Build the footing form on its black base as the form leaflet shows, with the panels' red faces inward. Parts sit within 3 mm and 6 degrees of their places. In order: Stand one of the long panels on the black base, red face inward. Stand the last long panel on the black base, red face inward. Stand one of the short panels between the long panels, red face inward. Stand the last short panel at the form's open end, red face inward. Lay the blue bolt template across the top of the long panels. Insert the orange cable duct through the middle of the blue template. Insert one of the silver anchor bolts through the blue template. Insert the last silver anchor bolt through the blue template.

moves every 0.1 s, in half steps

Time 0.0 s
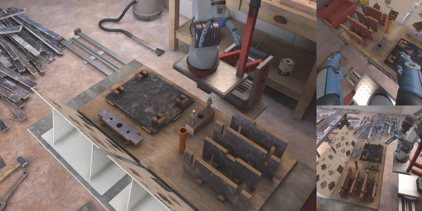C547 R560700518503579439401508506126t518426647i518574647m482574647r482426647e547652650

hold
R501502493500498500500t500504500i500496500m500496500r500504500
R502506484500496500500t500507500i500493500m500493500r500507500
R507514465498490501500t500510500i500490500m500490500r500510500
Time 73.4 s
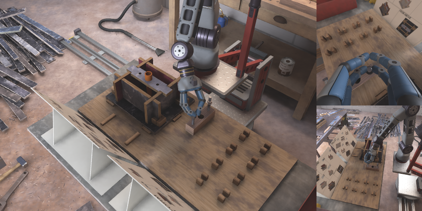C547 R533745464519573435404500472000t518495646i518507646m482512647r482488647e547628562

Ri500496498
Rt500503499
R500494500r500507498
R500486500
R500466500
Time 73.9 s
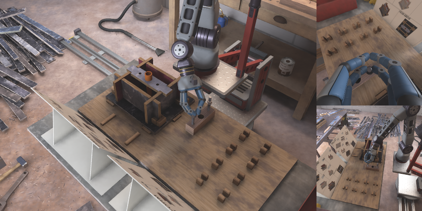C547 R533743464519573435404500472000t518495646i518508646m482512647r482488647e547627562

R500442500
R499420503
R497404503
R491402510t500502499
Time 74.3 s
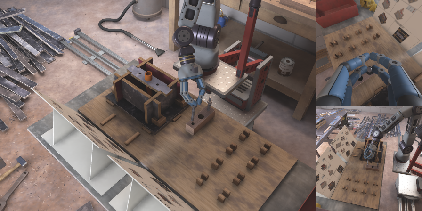C547 R533727465518573434404499472000t518495646i518508646m482512647r482488647e552626574

R482408519i500496498
R469422530
R460434543
R447446555
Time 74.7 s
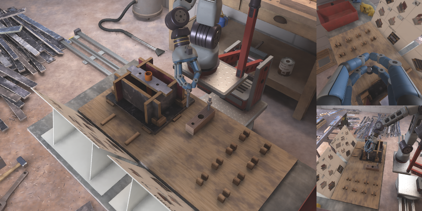C547 R526711472518573435404500472000t518495646i518508646m482512647r482488647e558626585

R438454563499500498500
R432462570i500497499
R429468573
R427478574
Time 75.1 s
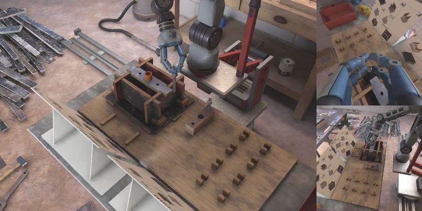C547 R512704486519573434404500472000t518495646i518508646m482512647r482488647e564626589

R427496574
R435508567
R445512556
R459512541
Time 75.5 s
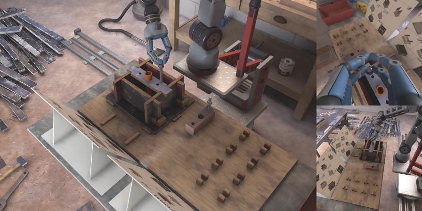C547 R499705499519573434404500472000t518495646i518508646m482512647r482488647e564626586

R472514527
R485512515
R492510506
R496506502
